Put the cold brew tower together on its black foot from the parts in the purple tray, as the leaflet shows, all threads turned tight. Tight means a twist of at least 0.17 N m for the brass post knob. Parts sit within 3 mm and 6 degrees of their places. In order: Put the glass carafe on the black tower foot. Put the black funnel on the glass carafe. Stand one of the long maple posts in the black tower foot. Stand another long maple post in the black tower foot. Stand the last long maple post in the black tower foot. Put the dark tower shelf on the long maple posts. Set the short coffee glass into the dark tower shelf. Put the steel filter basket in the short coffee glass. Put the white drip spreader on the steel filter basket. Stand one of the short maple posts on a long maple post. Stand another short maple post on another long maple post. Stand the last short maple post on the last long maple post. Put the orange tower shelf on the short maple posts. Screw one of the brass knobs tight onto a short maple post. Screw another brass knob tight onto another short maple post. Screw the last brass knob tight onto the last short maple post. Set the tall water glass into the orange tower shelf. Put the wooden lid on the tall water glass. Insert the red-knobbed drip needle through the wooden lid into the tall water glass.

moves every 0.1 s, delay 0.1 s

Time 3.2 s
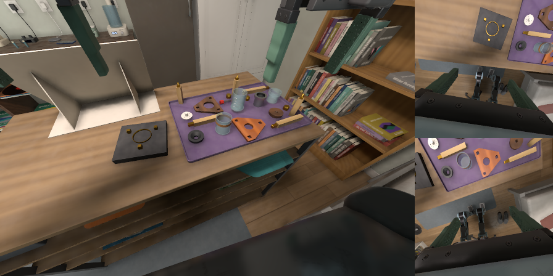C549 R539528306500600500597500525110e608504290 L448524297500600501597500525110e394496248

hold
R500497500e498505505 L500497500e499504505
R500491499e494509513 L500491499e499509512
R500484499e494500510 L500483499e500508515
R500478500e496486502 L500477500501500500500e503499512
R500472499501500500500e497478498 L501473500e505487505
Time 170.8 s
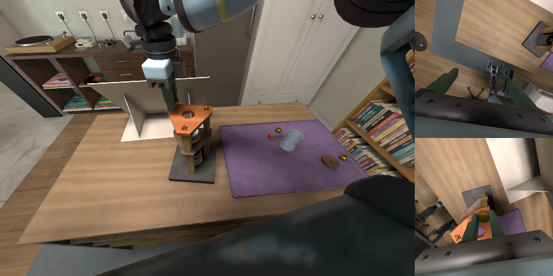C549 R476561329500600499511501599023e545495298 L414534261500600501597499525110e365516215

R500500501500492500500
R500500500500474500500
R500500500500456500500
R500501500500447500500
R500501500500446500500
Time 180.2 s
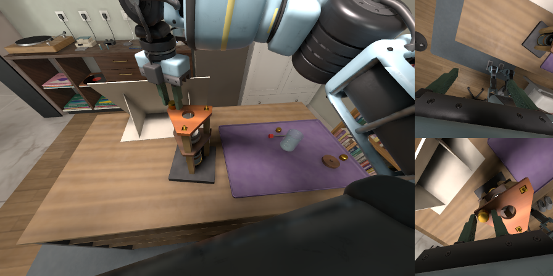C549 R476561329500600501597501474033e550518311 L414534261500600501597499525110e365516215

R500500500499446500500
R500501500499446500500e499504501
R500500500500446500500
R500499499500451500483
R500500500500472500500
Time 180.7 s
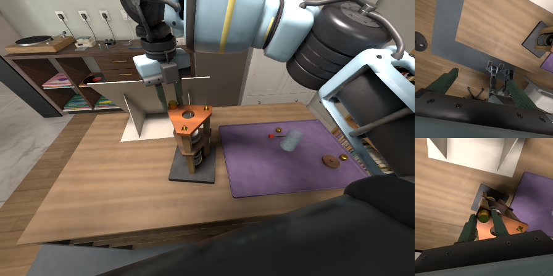C549 R476561330499600499574501568033e550521311 L414534261500600501597499525110e365516215

R500501500500497500500
R500501500500523500500
R500501500500542500500
R500501500501550500492
R500501500501551500500e500491498
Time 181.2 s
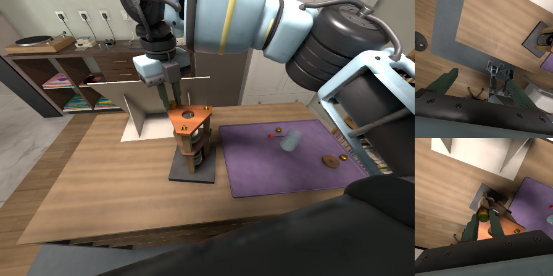C549 R476561329499600500589501545024e550521311 L414534261500600501597499525110e365516215

R500501501500551500500
R500501501500552500500
R500501501500552500500
R500501500501552500500
R500501500501552499500
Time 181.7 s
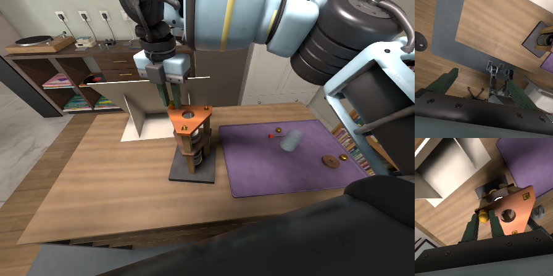C549 R476561330499600500588501452024e550517310 L414534261500600501597499525110e365516215

R500501500500551500500e498491497
R500501501500551500500
R501501501500551500500
R500501500500552500500
R500501500501552500500
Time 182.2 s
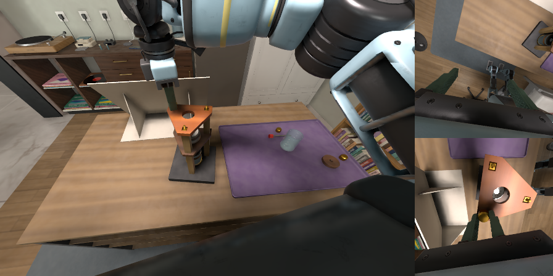C549 R476561330500600500511500401024e549513309 L414534261500600501597499525110e365516215

R500501500501551500500e499491496
R501501501500551500500
R501501501501551500500
R500501500501548500500
R500501500500530500500
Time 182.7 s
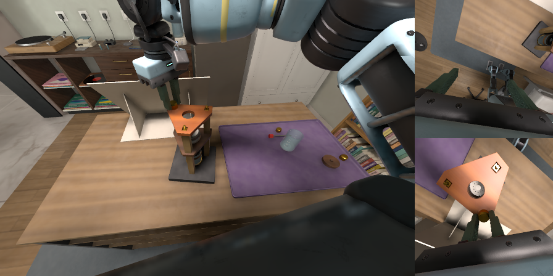C549 R476561330501600500425501434024e549509307 L414534261500600501597499525110e365516215

R500501500500511500500
hold
hold
R501501501500508500500
R501501501500514500500
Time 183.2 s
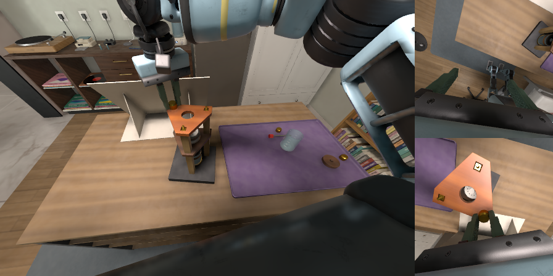C549 R475561329501600500413500450023e549509307 L414534261500600501597499525110e365516215

R500501500500511499500
R500501500
hold
hold
R500501500500507500500e499496498
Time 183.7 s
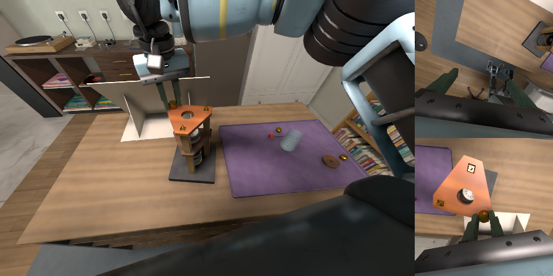C549 R476561329501600500408501462023e548508306 L414534261500600501597499525110e365516215

R500501500500514500500
R500501501501511500500
hold
R501501500500501500500
hold
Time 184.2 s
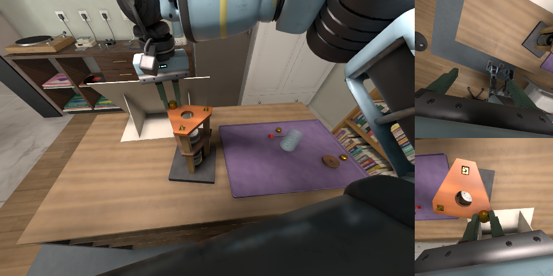C549 R476561330501600500403501474023e548507306 L414534261500600501597499525110e365516215

hold
R500501500500496500500
R500501500500493500512
hold
R500501500499498499500
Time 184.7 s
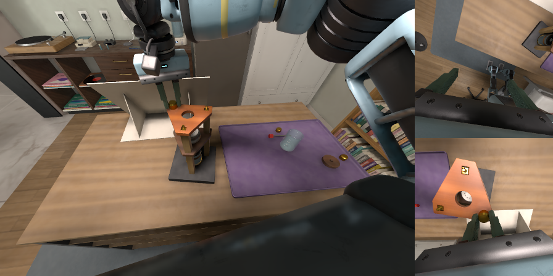C549 R476561330501600500405501469031e549507306 L414534261500600501597499525110e365516215

hold
R500499500500499500500
R500499500
hold
hold
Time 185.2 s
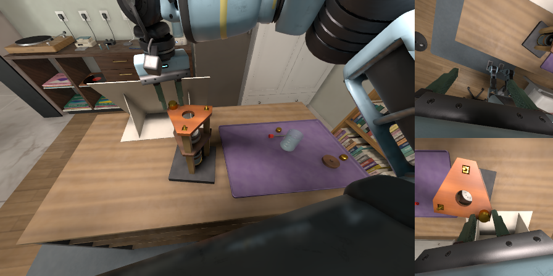C549 R476561330501600500405501468035e548507306 L414534261500600501597499525110e365516215

hold
hold
R500501500
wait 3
R500489500
R502477500
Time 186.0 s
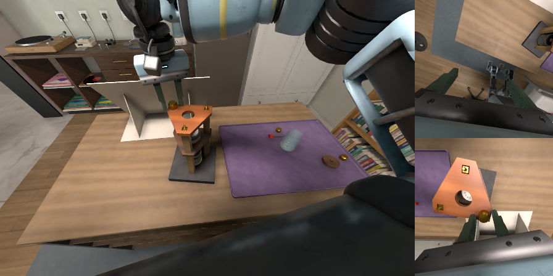C549 R476561329501600500405501468035e548507306 L414534261500600501597499525110e365516215

R510470500500498500500
R521472500500495500500
R536486500500490500500
R548503499500487500500
R553512500499486500500
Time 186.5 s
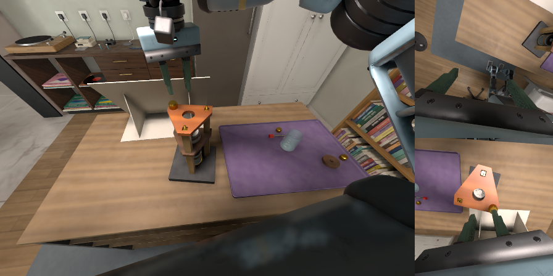C549 R488550330501600500409501458035e563503305 L414534261500600501597499525110e365516215

R553514500499486500500e553507500
R552514499499486500500e552509497
R552513498499486500500e551512495
R553515499499486500500e550514492
R554516500499486500500
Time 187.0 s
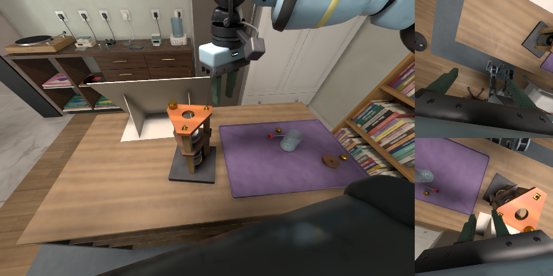C549 R516557329500600500424500435035e592509303 L414534261500600501597499525110e365516215

R552515500500486499500
R551516499500487499500
R551517499500487500500
R551518499499487500500
R551519499499486500500e537519476
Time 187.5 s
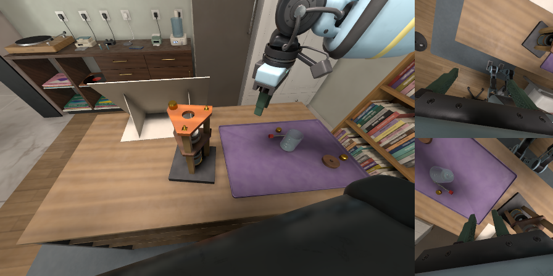C549 R545566329500600501443501418035e616521294 L414534261500600501597499525110e365516215

R550520500500486500500
R550521499500486500500
R550522499500486500500
R550523499500485500500
R549524499500485499500
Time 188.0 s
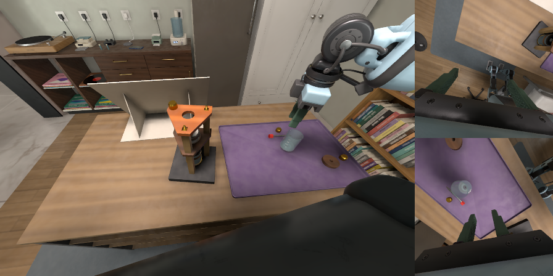C549 R573578329500600501467500406035e633533278 L414534261500600501597499525110e364516214

R548524499500485499500
R548525499500486500503
R549526499500486500500
R548526499500486500500
R547526499500486500500
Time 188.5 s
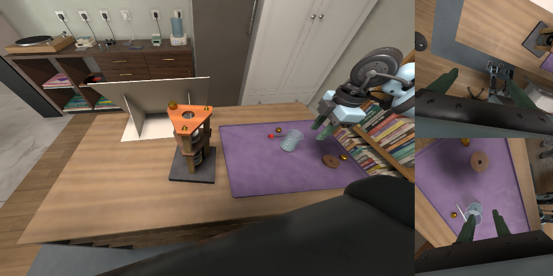C549 R602593328500600500496500400038e642542262 L414534261500600501597499525110e364516215

R546527499500486500500
R548527499500486499500
R548527499501486499500e504509483
R548527499501485500500e502509486
R546526499500486500500e502507490
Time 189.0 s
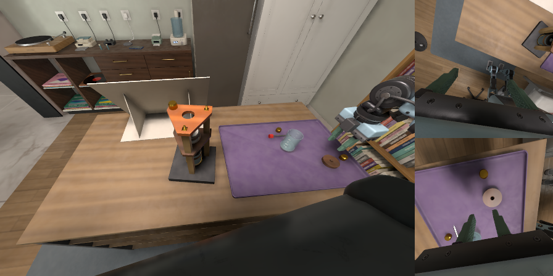C549 R625606327500600500520500402038e645547252 L414533261500600501597499525110e365516214

R541522500500488500500
R532519499500490499500
R518510499501494499500
R506503500
R501500500500500500500
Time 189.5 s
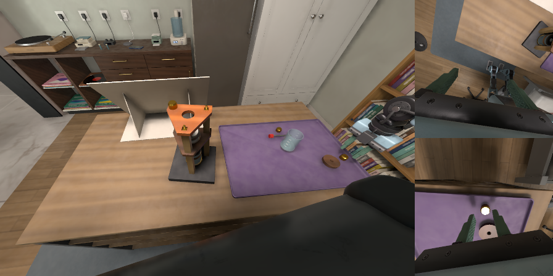C549 R642615327500600501537501407038e646548250 L414533261500600501597499525110e365516214

hold
hold
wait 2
R499509500
R499517499500499500500
R500520499
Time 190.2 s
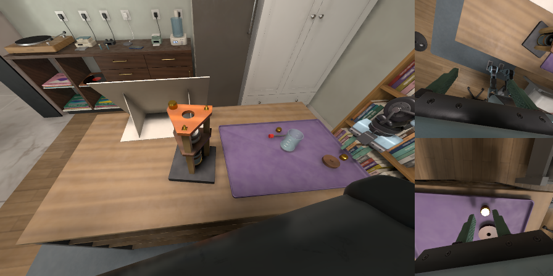C549 R642618327500600500537501407038e646547251 L414533261500600501597499525110e365516215

R500518499
R500511499
hold
hold
R500500500500500500462
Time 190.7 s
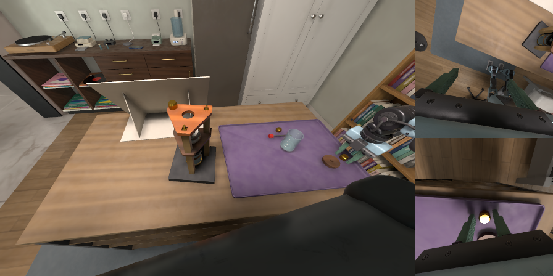C549 R642624326500600500537501407038e645547252 L414533261500600501597499525110e365516215

hold
hold
hold
hold
hold
R499490500
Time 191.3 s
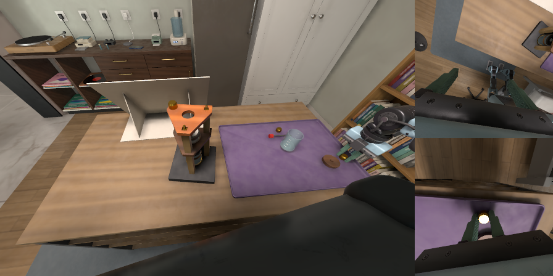C549 R642624326500600500537501407024e645547252 L414533261500600501597499525110e365516215

R496479501500499500500
R484474500500494500500
R470473500500489500500
R460474501500485500500
R454476501499482500500
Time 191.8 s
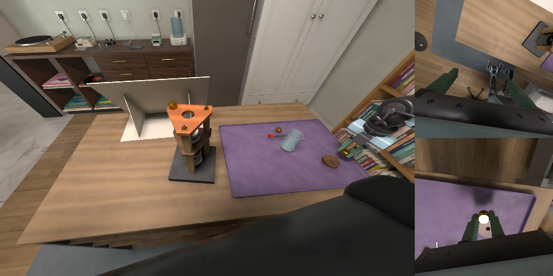C549 R633612327500600501548501412024e646547251 L414533261500600501597499525110e365516215

R452478501499482501500
R452477501500482501500
R453477500500482500500
R452478500500481500500
R452478500499482501500
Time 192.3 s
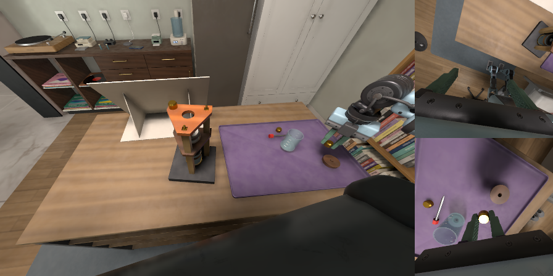C549 R607600327500600501575500434024e643543260 L414533261500600501597500525110e365516215

R452477501499482501500e489486526 Le500500500
R453477501500482500500e487483526
R452477501500482500500e484481529
R453479500500482500500
R453477501500482501500
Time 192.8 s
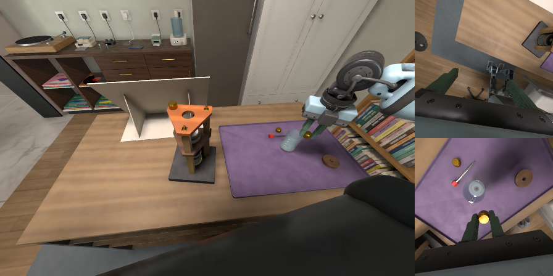C549 R580588327500600500593500463024e635535275 L414534261500600501597500525110e365516215

R453477500500482501500
R452477500500481500500
R452478501500482500500e471478528
R452478501500482500500e467477527
R453477501500482500500e466480525
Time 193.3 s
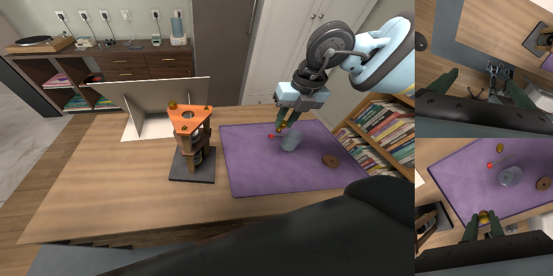C549 R552574327500600501600500501024e620524291 L414534261500600501597500525110e365516215

R453477500500482501500e464482523
R453478500500482501500e462483521
R453478501500482500500e459482519
R453477501500482500500e459483516
R452477501500482501500e458486514
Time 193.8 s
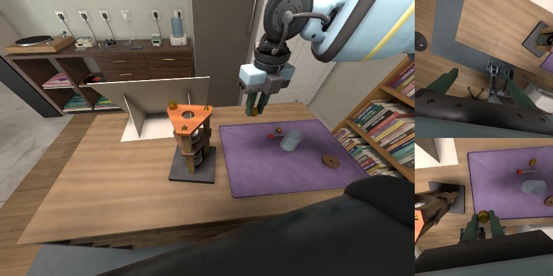C549 R529563327500600500595500532024e599514303 L414534261500600501597500525110e365516215

R452478500500482500500e456487512
R453479500500482500500e455488509
R455483501501483500500e457492507
R462490500501485500500e463495505
R477502500500491501500e479501504
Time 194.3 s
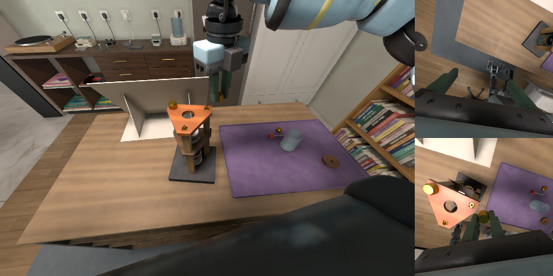C549 R503553328500600500579500561024e575509308 L414534261500600501597500525110e365516215

R492512500500497501500e495505503
R500511501
hold
hold
hold
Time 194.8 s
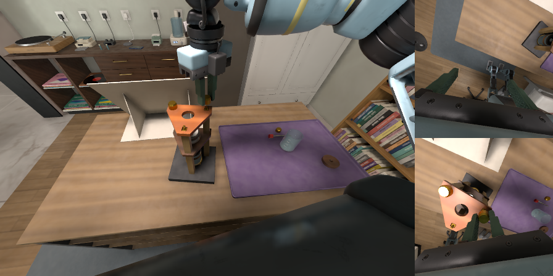C549 R499556328499600500576500565024e574511308 L414534261500600501597499525110e364517215

hold
R500500500
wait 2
R500504500
R500508500
R501509500
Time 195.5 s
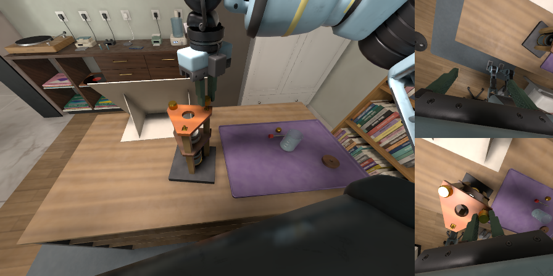C549 R499558328499600500576500565024e574511309 L414534261500600501597499525110e364517215

R501507500
R500507500
R500507500
hold
R500502500
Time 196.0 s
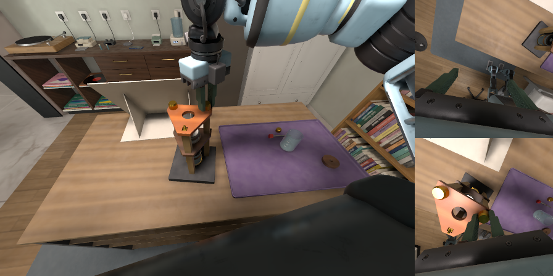C549 R500561328499600500576500565024e574513309 L414534261500600501597499525110e364517215

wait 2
R500502500500522500500
R500502500500545500500e499490496
R500502500500554500500
R500502500500555500500
R500502501500555500500e498489495
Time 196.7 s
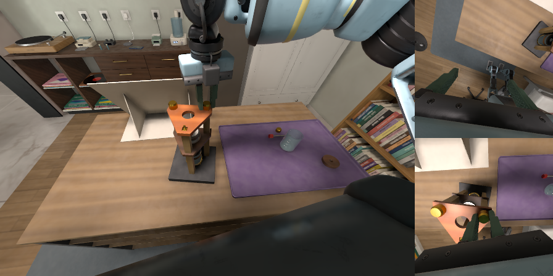C549 R500561328500600500600500508024e574509308 L414534261500600501597499525110e365517215

R500502501500555500500
R500501500500555500500
R501501500501555500500e498488494
R501501501501555500500
R501501501500555500500e496487493
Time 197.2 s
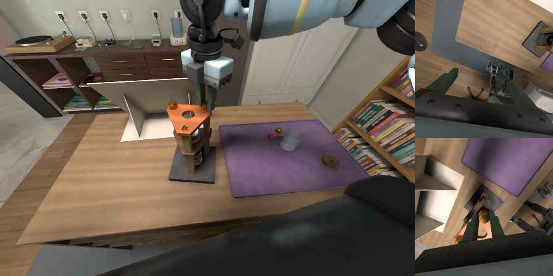C549 R500561328500600501558500419024e573502305 L414534261500600501597499525110e365516215

R500501501500554500500
R500501500501554499500
R500501500501554499500e495486492
R501501501501555500500
R501501501501554500500
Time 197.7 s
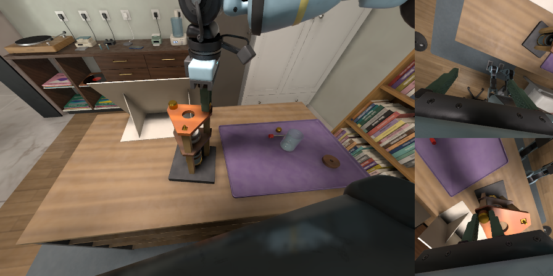C549 R499561328500600500461500408024e571496301 L414534261500600501597499525110e365516215

R501500501500553499500
R500500501500552499500e495493495
R500501501501552499500e498497497
R501500500501552499500e499498498
R501500500501552500500e500500500
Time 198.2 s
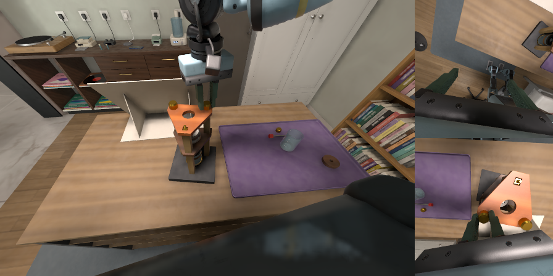C549 R499561328500600499401500483024e569493298 L414534261500600501597499525110e365516215

R500500500500551500500
R500500500500551500500e498498499
R500500500500552499500e499498499
R500500501500551499500e500501501
R500500501500552499500
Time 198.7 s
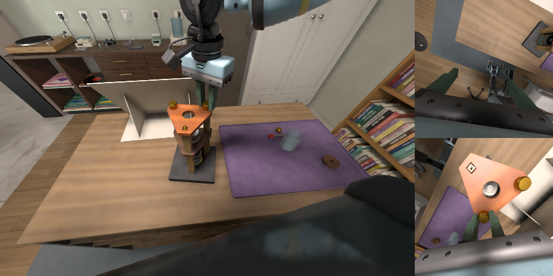C549 R499561328500600499431501572024e569492298 L414534261500600501597499525110e365516215

R501500500501553500500
R501500500501540500500
R500500500500518500500
R500500501
hold
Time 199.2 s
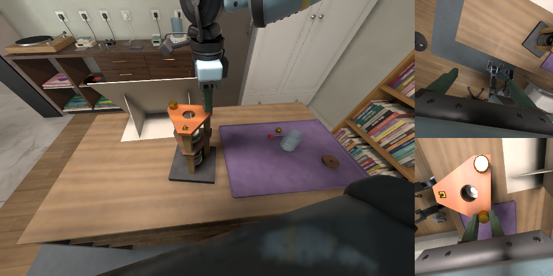C549 R499561328500600499489501599024e568489296 L414534261500600501597499525110e365516215

hold
R500500500501497500510e502503502
R500500500500491500500e505509507
R500501499500474500500e511524518
R500501500500457500500e514534523
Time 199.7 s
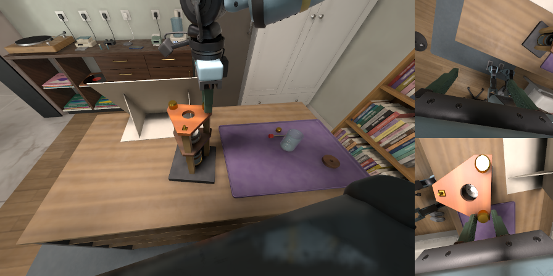C549 R499561328500600499478501597034e570494300 L414534261500600501597499525110e365516215

R500501500500449500500
R500500500500447500500
R499499499500448500500
R499500499499447500500
R500501500500447500500
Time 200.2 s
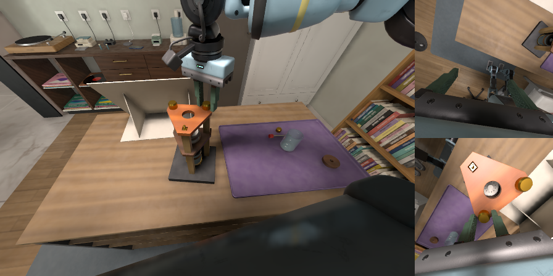C549 R500561328500600499407500538034e573505306 L414533261500600501597499525110e365516215

R500501500500447500500
R500500500500447500500e500508504
R500500500500447500500
R500500500500447500500
R500501500499447500500
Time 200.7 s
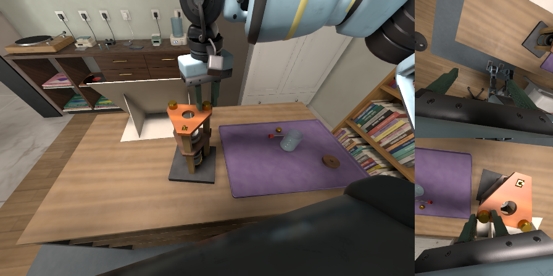C549 R500561328500600500418500443034e574510308 L414534261500600501597499525110e365516215

R500500500499447500500e499504502
R500500500500448500500
R499500499500447500500
R500501499500447500500e500507503
R500500501500448500500
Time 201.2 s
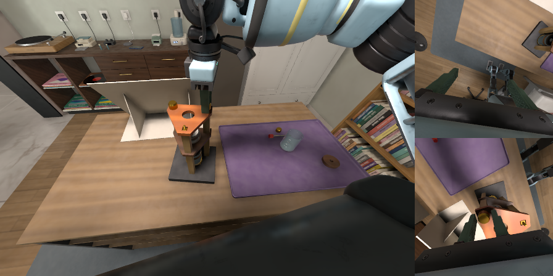C549 R500561328501600500504500400034e574514310 L414534261500600501597499525110e365516215

R500500500499447500500
R500500500499447500500
R500500500500447500500e500506502
R500500500500447500500
R500500500499447500500
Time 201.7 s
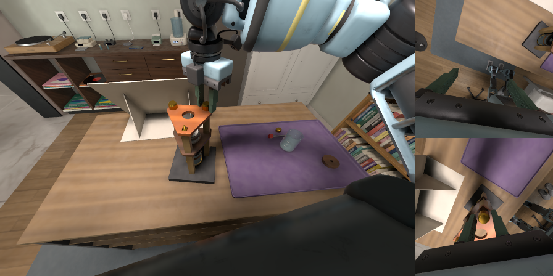C549 R500561328500600501586500449034e574519311 L414534261500600501597499525110e364517215

R500500500499447500500
R499500500500448500500e498506502
R500500500500447500500
R500500500500451500482
R500500500500472500500
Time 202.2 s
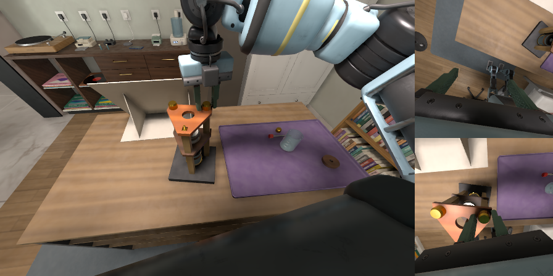C549 R500561328499600500590500544034e574523313 L414534261500600501597499525110e365517215

R500501500500498500500
R500501500500525500500e501493498
R500501500500546500500
R500501500500554500500
R500501500500556500500
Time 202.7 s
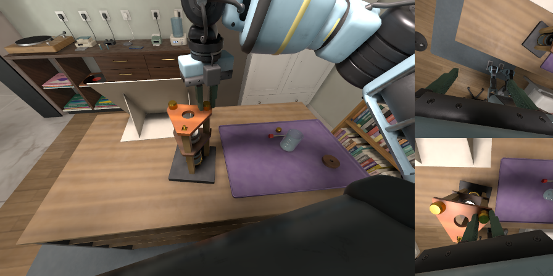C549 R500561328500600500599500514024e574520312 L414534261500600501597499525110e365516215

R500501500500555500500
R500501500500555500500e500490497
R500501500500555499500
R500501500500555499500
R500501500501556500500
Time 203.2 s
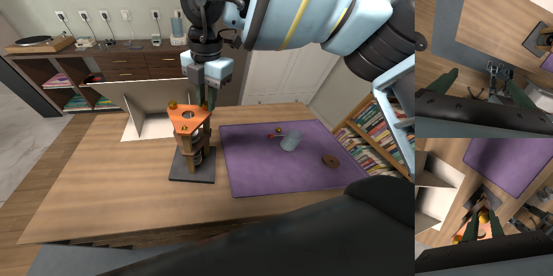C549 R499561328500600500563500422024e574516311 L414534261500600501597499525110e365516215

R501501500501555500500e500491497
R501501500500555500500
R500501500500556500500e499489496
R500501501500556499500
R500501500500555499500
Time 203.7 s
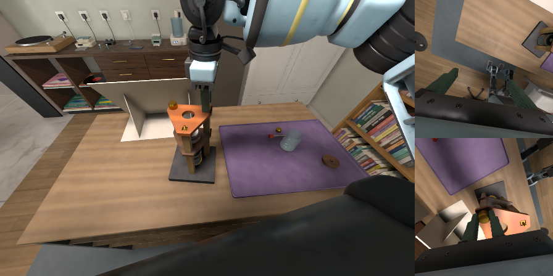C549 R500561328500600500454500411024e574511309 L414534261500600501597499525110e365516215

R500501500501555499500
R500501500501555500500e499488495
R500501501500555500500
R501501501500555500500
R501501501501555499500e498487493
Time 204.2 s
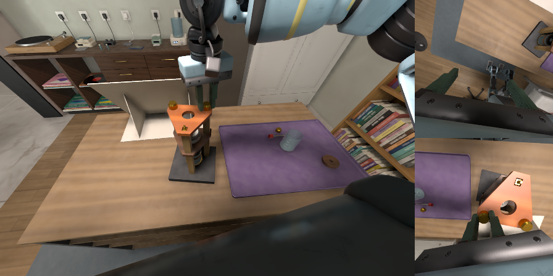C549 R499561328500600499401500484024e573506307 L414534261500600501597499525110e364517215

R500501500501555499500
R500500500500555499500
R501500501500555500500
R501500501500556500500e496485492
R500500500501556499500
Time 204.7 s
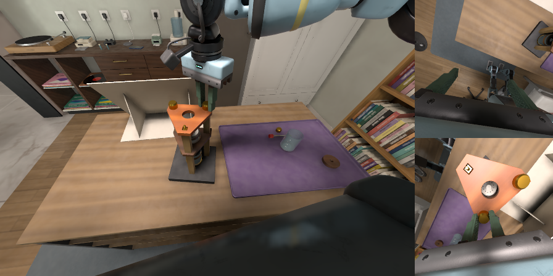C549 R500561328499600499436500577024e572499302 L414534261500600501597499525110e365516215

R500500500501555499500
R500500501500551500500
R501500501500532500500
R501500501500511500500
hold
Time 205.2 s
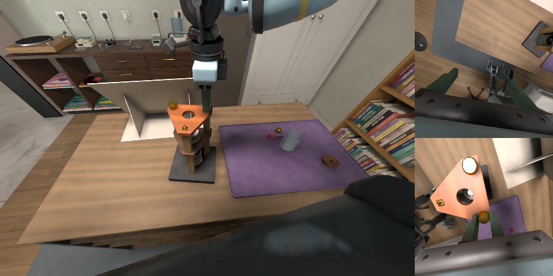C549 R499561328499600499511501599024e570494300 L414534261500600501597499525110e365517215

hold
R500500500501498500510
R500500500500492500509
R500500500500473500500
R500500500500455500500
